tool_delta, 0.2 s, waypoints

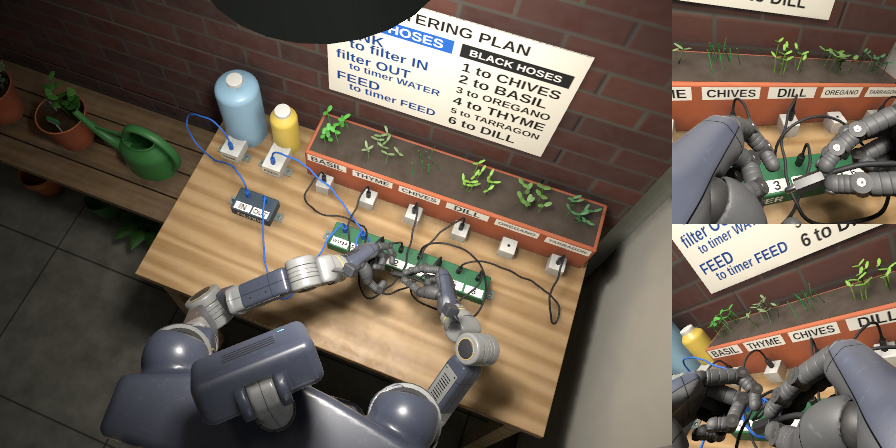R 143 1317 480, -80 46 39, 43 0 90, 0, tips 15 38 124, 23 52 125, 6 55 126, -10 41 60, -21 40 54. L 105 1340 495, 69 67 -28, -37 0 -93, 26, tips 16 -18 107, 17 -75 107, 6 -44 75, -10 -40 66, -21 -39 60. Base. Camera 2372, -1 91 42, 100 2 0

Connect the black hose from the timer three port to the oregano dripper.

R498514475492493511499t500506498i499498499m500497499r500500499l501500500 L497497490499501501499t500500500i500500500m500501500r500500500l500500500 B500500500
